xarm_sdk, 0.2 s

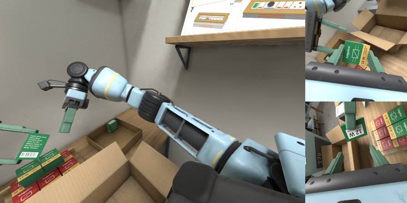R 568 -73 242, -43 56 -71, 87 6 -49, 71. L 565 14 246, -46 -76 -45, -50 65 -57, 62. Base. Camera 183 -68 468, 59 -68 -44, -75 -66 0
right.set_servo_cartesian([568.1, -73.3, 241.6, -145.4, -30.8, 74.4])
right.set_gripper_position(552)
left.set_servo_cartesian([564.8, 14.5, 245.5, -128.3, -42.9, 176.9])
left.set_gripper_position(479)
base.move(0.0, 0.0, 0.0)

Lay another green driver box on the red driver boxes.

right.set_servo_cartesian([552.5, -120.6, 230.1, -148.3, -28.1, 68.3])
left.set_servo_cartesian([567.7, 17.8, 238.2, -135.5, -44.4, 188.4])
left.set_gripper_position(417)
base.move(-0.2, 0.1, 0.0)
